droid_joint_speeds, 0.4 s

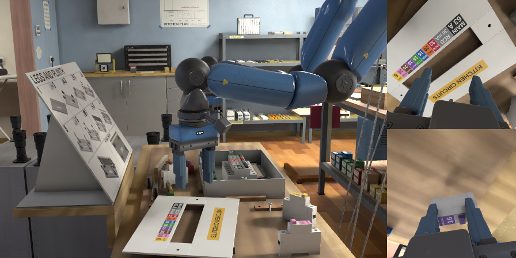R joints 15 17 87 0 -104 -51, 522 -338 92, 0 0 -100, 59 -81 0, 41. L joints 9 30 70 0 -101 -71, 608 299 114, 0 0 -100, -88 -47 0, 59. Torso joints 806. Base. Camera 652 1203 414, -5 -98 -20, -100 5 -1

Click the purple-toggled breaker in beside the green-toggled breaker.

[-0.36, -0.11, 0.40, 0.00, -0.30, 1.61, 0.67, -0.20, -0.03, 0.04, 0.00, -0.02, 0.20, 0.38, 0.000, 0.000, 0.000, 0.000]
